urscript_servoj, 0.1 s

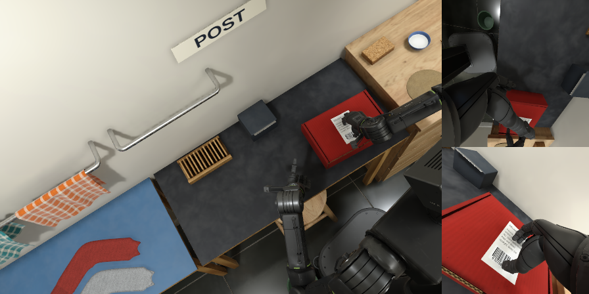R joints 37 54 -79 123 8 -79 94, 412 -198 94, 1 1 -100, 96 -28 1, 46, tips 13 11 105, 18 68 105, 3 71 106, -11 68 102, -24 70 92. L joints 4 28 -23 127 44 -80 173, 424 69 186, 58 -77 -27, 28 -13 95, 81, tips 12 10 103, 18 -88 105, 3 -90 105, -11 -90 102, -24 -87 86. Torso joints 820. Base. Camera 138 340 1502, 38 -10 -92, -67 -72 -19
servoj([0.6468, 0.9493, -1.3830, 2.1552, 0.1426, -1.3810, 1.6432]) # right
rq_move(109) # right
set_thumb([0.013, 0.011, 0.105]) # right
set_index([0.018, 0.068, 0.105]) # right
set_middle([0.003, 0.071, 0.106]) # right
set_ring([-0.011, 0.068, 0.102]) # right
set_little([-0.024, 0.070, 0.092]) # right
servoj([0.0632, 0.4853, -0.4098, 2.2216, 0.7631, -1.3974, 3.0143]) # left
rq_move(0) # left
set_thumb([0.012, 0.010, 0.103]) # left
set_index([0.018, -0.088, 0.105]) # left
set_middle([0.003, -0.090, 0.105]) # left
set_ring([-0.011, -0.090, 0.102]) # left
set_little([-0.024, -0.087, 0.086]) # left
set_torso([0.820])
set_base([0.000, 0.000, 0.0000])

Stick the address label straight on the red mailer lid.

servoj([0.6586, 0.9285, -1.3770, 2.1397, 0.1554, -1.3888, 1.6322]) # right
rq_move(91) # right
set_thumb([0.013, 0.007, 0.105]) # right
set_index([0.018, 0.071, 0.105]) # right
set_middle([0.003, 0.071, 0.105]) # right
set_ring([-0.011, 0.072, 0.102]) # right
set_little([-0.023, 0.073, 0.092]) # right
servoj([0.0630, 0.4853, -0.4099, 2.2200, 0.7632, -1.3964, 3.0133]) # left
set_thumb([0.012, 0.010, 0.104]) # left
set_index([0.018, -0.089, 0.104]) # left
set_middle([0.003, -0.089, 0.105]) # left
set_little([-0.024, -0.088, 0.086]) # left
